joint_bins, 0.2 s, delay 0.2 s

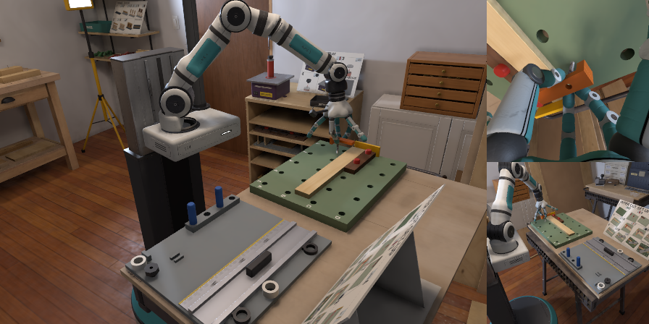R joints -49 33 93 -10 48 -40, 478 435 952, 16 -1 -99, -8 100 -2, 21, tips 0 -20 147, 111 -36 130, 9 15 147, -9 15 146, -118 -38 124. Torso joints 670. Base. Camera 1155 -700 1523, -65 60 -46, 70 72 -5

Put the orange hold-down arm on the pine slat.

128 128 128 127 128 128 9 128 128 128 128 128 128 128 128 128 128 128 128 128 128 128 128 128 128 128
